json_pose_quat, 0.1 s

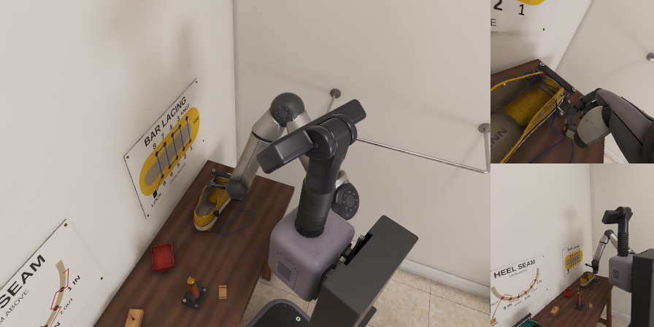R 417 -100 108, 23 12 -97, 37 -93 -3, 0, tips 15 33 90, 16 44 92, 5 38 53, -8 36 46. Base. Camera -161 426 1098, 48 -49 -73, -71 -71 0
{"arm": {"position": [0.417, -0.100, 0.108], "rotation": [0.037, -0.974, -0.185, -0.125], "gripper": 0.000, "thumb": [0.015, 0.033, 0.090], "index": [0.016, 0.044, 0.092], "middle": [0.005, 0.038, 0.053], "ring": [-0.008, 0.036, 0.046]}, "base": [0.000, 0.000, 0.000]}

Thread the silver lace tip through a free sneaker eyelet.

{"arm": {"rotation": [0.035, -0.975, -0.185, -0.122], "thumb": [0.017, 0.045, 0.082], "index": [0.018, 0.031, 0.082], "middle": [0.005, 0.038, 0.052]}}
